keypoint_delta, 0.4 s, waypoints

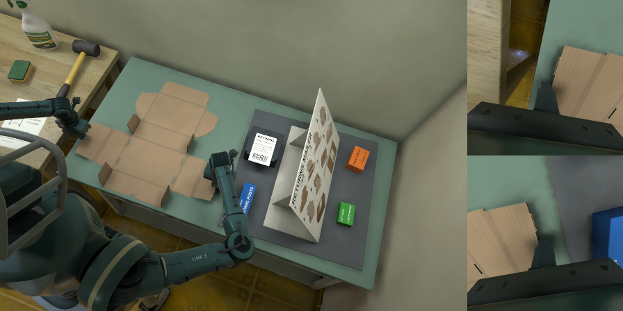R 6 1240 473, 0 100 -1, 94 0 -34, 0. L -547 1239 669, 0 100 1, 94 1 -33, 0. Base. Camera 1262, 4 90 43, 100 -5 0

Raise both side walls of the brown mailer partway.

R470438511 L529438490 B500500500
